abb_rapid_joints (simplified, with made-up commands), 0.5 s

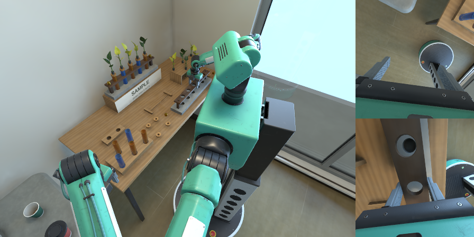R joints 75 101 -100 115 -99 65 -61, 348 -574 943, 2 0 -100, -98 22 -2, 53. L joints 5 91 20 128 107 -108 41, 364 432 1222, 0 0 -100, 0 -100 0, 110. Torso joints 732. Base. Camera 66 548 1852, 23 -62 -75, -94 -35 0
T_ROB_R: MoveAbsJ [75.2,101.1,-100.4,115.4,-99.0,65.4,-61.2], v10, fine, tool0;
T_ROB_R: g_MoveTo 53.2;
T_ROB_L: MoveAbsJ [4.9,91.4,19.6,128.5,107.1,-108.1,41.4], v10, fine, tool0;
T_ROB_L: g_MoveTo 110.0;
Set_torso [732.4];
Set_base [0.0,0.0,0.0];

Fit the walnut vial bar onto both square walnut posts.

T_ROB_R: MoveAbsJ [75.1,101.0,-100.5,115.4,-99.1,65.4,-61.1], v10, fine, tool0;
T_ROB_R: g_MoveTo 76.2;
Set_base [-0.1,0.2,0.0];
